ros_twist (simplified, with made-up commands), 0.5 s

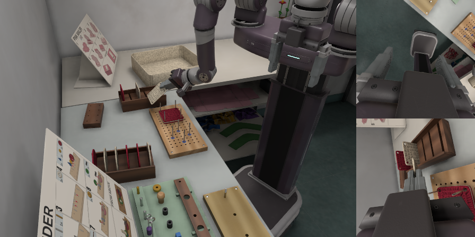R 359 -364 132, 26 -82 -50, -58 28 -76, 4. L 429 197 419, 0 0 -100, 0 -100 0, 94. Base. Camera 1049 457 718, -56 -59 -58, -73 68 1

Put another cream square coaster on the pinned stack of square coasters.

right_twist: {linear: {x: -0.011, y: 0.095, z: -0.024}, angular: {x: -0.28, y: -0.64, z: -0.01}}
right_gripper: {position: 0.000}
left_twist: {linear: {x: 0.000, y: 0.001, z: 0.000}, angular: {x: 0.00, y: 0.00, z: 0.00}}
left_gripper: {position: 0.094}
cmd_vel: {linear: {x: 0.000, y: 0.000}, angular: {z: 0.000}}
